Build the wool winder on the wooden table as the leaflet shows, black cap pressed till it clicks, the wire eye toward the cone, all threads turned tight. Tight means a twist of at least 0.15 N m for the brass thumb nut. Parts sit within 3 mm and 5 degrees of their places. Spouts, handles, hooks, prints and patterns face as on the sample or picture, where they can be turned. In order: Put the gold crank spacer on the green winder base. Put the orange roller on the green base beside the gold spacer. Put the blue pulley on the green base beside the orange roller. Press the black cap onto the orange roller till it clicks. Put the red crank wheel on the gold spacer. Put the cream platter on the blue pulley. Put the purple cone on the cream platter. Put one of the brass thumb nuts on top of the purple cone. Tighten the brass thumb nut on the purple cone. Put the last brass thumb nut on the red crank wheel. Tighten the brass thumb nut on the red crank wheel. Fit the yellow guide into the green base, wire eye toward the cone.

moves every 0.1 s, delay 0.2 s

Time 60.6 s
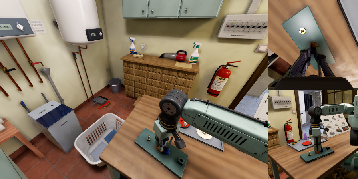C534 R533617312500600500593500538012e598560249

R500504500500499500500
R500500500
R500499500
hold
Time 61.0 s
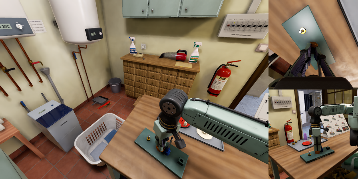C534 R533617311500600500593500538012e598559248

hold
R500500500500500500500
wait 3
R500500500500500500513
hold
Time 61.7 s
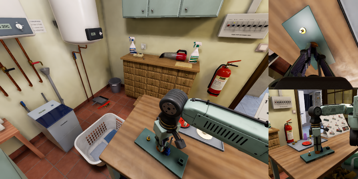C534 R533617311500600500592500538012e598559248

hold
hold
hold
hold
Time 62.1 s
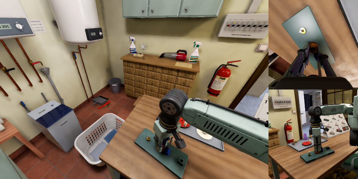C534 R533617311500600500592500538026e598559248

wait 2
R501490501
R504481504500498500540
R516480515500493500540
R528486527500488500540
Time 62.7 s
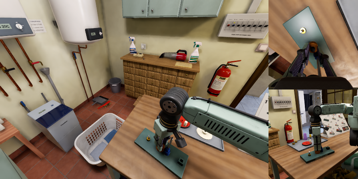C534 R533614312500600500592500538026e598559248

R537492536500484500540e502511511
R539497538500483500540e502511513
R540499538500483499540e501511517
R540499539500483499540e500506517
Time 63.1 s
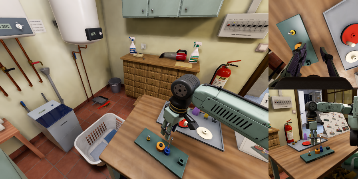C534 R545608323499600500584501555048e598561251

R541500539500482499540e496493516
R540501539501482499538e496493516
R537508536501484499500e498503518
R532516531501486499500e500513517
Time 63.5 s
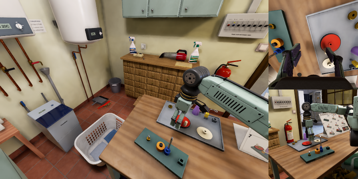C534 R562608340499600499567501574084e598563258

R521520520501491499500e501513510
R510519510501496499500e501510505
R502512503
hold
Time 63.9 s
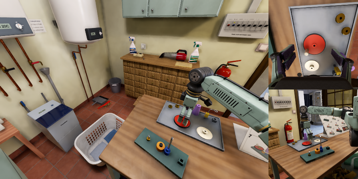C534 R573615351500600499554501584109e598567265

hold
hold
R500507500
R500515500
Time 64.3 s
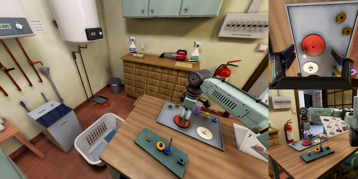C534 R573616351500600500554500584109e598568265

R500520500
R500519500
R500515500
R500511500
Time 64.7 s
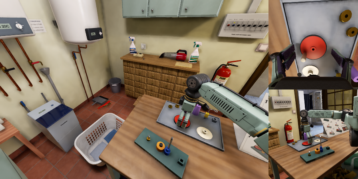C534 R573623351500600500554500584109e598572264

hold
hold
hold
R500500500500500500476
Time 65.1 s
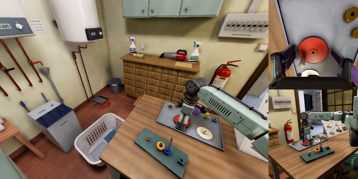C534 R574626351500600500554500584109e599573264

hold
hold
hold
hold
hold
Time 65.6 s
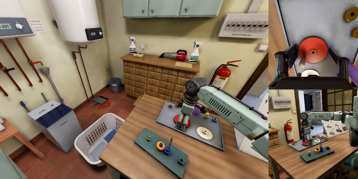C534 R573626351500600500554500584095e599573264

hold
R500500500500500500493
hold
R500500500500500500504
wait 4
R498491498500502500500e499491498
R494482496500508500500
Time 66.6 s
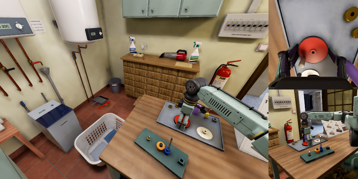C534 R573626351500600500554500584091e599573264

R482478490500522500500
R470481484500537500500e498481493
R463485480500546500500e497478492
R460488478500549501500e496477492
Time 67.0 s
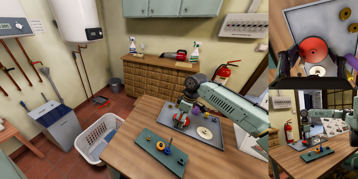C534 R568619348500600500571500571091e598569263

R460491478500549501500e494476494
R460491478500549501500e493474494
R461491478499549501500e495484499
R460491478499549501500e497493504
